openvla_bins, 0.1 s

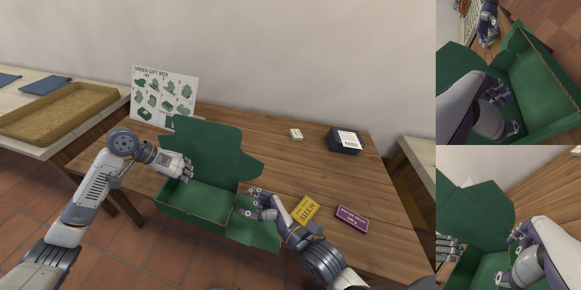R 88 176 520, -93 -6 37, 33 -62 72, 33, tips 15 13 125, 15 80 126, 6 44 74, -10 40 66, -21 39 60. L -136 113 580, 8 46 88, -96 -19 18, 30, tips 15 -25 124, 21 -69 125, 4 -70 125, -13 -69 122, -28 -72 109. Base. Head -7 45. Camera 603, 0 -71 -70

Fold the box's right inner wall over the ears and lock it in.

128 128 128 128 128 128 90 128 128 128 128 128 128 128 128 128 128 128 128 128 128 128 134 140 138 115 126 129 71 128 128 128 128 128 128 128 128 128 128 128 128 128 128 128 128 128 128 128 128
